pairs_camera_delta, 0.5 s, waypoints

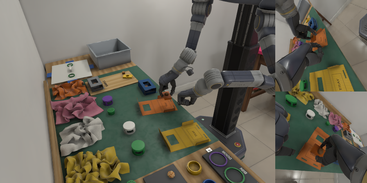R 161 15 1080, 6 83 56, -98 15 -12, 22, tips 16 22 124, 15 71 125, 7 45 63, -10 43 56, -22 42 51. L 239 92 967, -13 91 39, 50 40 -77, 0, tips 33 -78 95, 29 -110 122, 5 -40 64, -10 -37 59, -22 -38 54. Base. Camera 1523, -6 -83 -56

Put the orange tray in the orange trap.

R: position x=-1 y=-1 z=+2 rotation rx=-0.2 ry=+0.1 rz=-0.1 grip=-15 thumb thumb_x=+1 thumb_y=+13 thumb_z=-3 index index_x=+1 index_y=-12 index_z=-2 middle middle_x=+0 middle_y=-1 middle_z=+0 ring ring_x=+0 ring_y=+0 ring_z=+0 little little_x=+1 little_y=-1 little_z=+1 | L: position x=-1 y=-1 z=+2 rotation rx=-0.2 ry=+0.1 rz=-0.1 thumb thumb_x=+0 thumb_y=+0 thumb_z=+0 index index_x=+0 index_y=+1 index_z=+0 middle middle_x=+0 middle_y=-1 middle_z=+0 ring ring_x=+0 ring_y=+0 ring_z=+0 little little_x=+0 little_y=+0 little_z=+0 | base forward=+0 left=-1 turn_left=+0.0
